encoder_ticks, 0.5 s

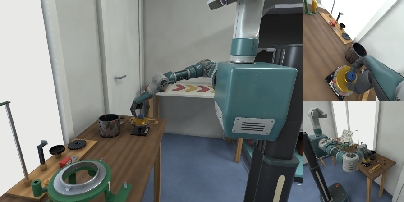R joints 109 90 -120 125 -112 44 -155, 455 -293 102, 4 1 -100, 95 31 5, 37, tips 15 21 125, 23 72 126, 7 73 126, -10 40 66, -21 39 60. Torso joints 647. Base. Camera 236 613 469, 16 -94 -29, -99 -17 0
3290,3069,685,3467,770,2550,288,37,15,21,125,23,72,126,7,73,126,-10,40,66,-21,39,60,647,0,0,2048

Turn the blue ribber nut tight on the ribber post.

3291,3068,687,3467,771,2556,293,24,15,27,125,23,66,126,7,67,126,-10,40,66,-21,39,60,647,0,0,2048
